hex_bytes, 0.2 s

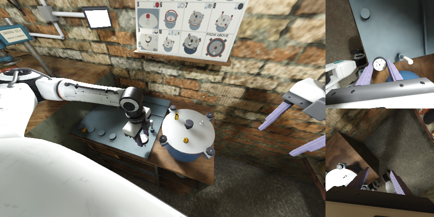R 352 299 164, 0 100 0, 40 0 -92, 80. L -94 486 260, 1 100 0, 39 -1 92, 48. Base. Head 25 46. Camera 567, 0 72 69, 100 0 0

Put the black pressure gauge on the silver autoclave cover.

8008008008008008005FE7D8810576800800800B8B800800800800800
